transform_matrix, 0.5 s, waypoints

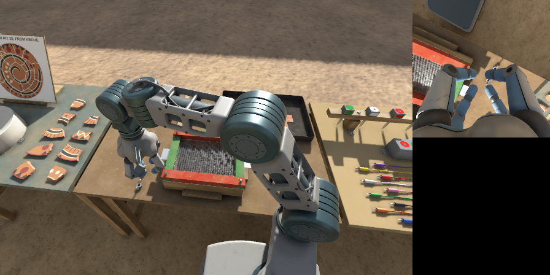R 321 411 145, 0 0 -100, 30 95 0, 33, tips 0 -27 156, 24 0 155, 0 25 155, -25 0 155. Base. Head 9 50. Camera 16 175 687, 64 10 -77, 16 -99 0
matrix: -0.954 0.299 -0.004 0.321 0.299 0.954 -0.004 0.411 0.003 -0.005 -1.000 0.145; gripper: 0.033; thumb: 0.000 -0.027 0.156; index: 0.024 0.000 0.155; middle: 0.000 0.025 0.155; ring: -0.025 0.000 0.155
base: 0.000 0.000 0.000
head: 0.156 0.872

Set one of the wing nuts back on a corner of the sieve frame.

matrix: -0.737 0.676 0.001 0.313 0.676 0.737 -0.001 0.472 -0.002 0.000 -1.000 0.074; gripper: 0.040; thumb: 0.000 -0.030 0.157; index: 0.029 0.000 0.157; middle: 0.000 0.029 0.157; ring: -0.030 0.000 0.157
